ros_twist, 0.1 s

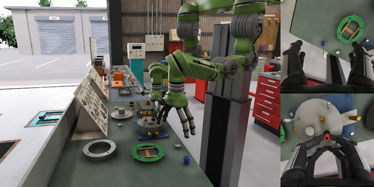R 406 -78 101, 0 0 -100, -60 -80 0, 10, tips 18 -14 146, 18 12 146, -18 7 146, -18 -5 146. L 537 239 184, 0 -1 -100, 15 -99 1, 126, tips 18 74 147, 18 -74 147, -18 -74 147, -18 74 147. Base. Camera 996 768 519, -48 -83 -28, -87 50 -1

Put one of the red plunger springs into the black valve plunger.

right_twist: {linear: {x: 0.000, y: -0.002, z: -0.024}, angular: {x: 0.00, y: 0.00, z: 0.00}}
right_gripper: {position: 0.000}
right_thumb: {thumb_x: 0.000, thumb_y: -0.010, thumb_z: 0.012}
right_index: {index_x: 0.000, index_y: 0.011, index_z: 0.011}
right_middle: {middle_x: 0.000, middle_y: 0.021, middle_z: 0.011}
right_ring: {ring_x: 0.000, ring_y: -0.011, ring_z: 0.010}
left_twist: {linear: {x: 0.000, y: 0.000, z: 0.000}, angular: {x: 0.00, y: 0.00, z: 0.00}}
left_gripper: {position: 0.126}
left_thumb: {thumb_x: 0.000, thumb_y: 0.000, thumb_z: 0.000}
left_index: {index_x: 0.000, index_y: 0.000, index_z: 0.000}
left_middle: {middle_x: 0.000, middle_y: 0.000, middle_z: 0.000}
left_ring: {ring_x: 0.000, ring_y: 0.000, ring_z: 0.000}
cmd_vel: {linear: {x: 0.000, y: 0.000}, angular: {z: 0.00}}
